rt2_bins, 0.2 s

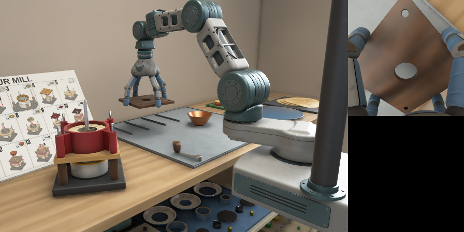R 673 26 142, 1 0 -100, 99 -16 1, 156, tips 0 -87 158, 87 0 158, 0 88 158, -88 0 158. Base. Camera -265 817 397, 68 -69 -26, -71 -70 0

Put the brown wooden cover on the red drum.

0 111 160 140 127 129 118 31 128 128 128 128 128 128 128 128 128 128 128 128 128 128 128
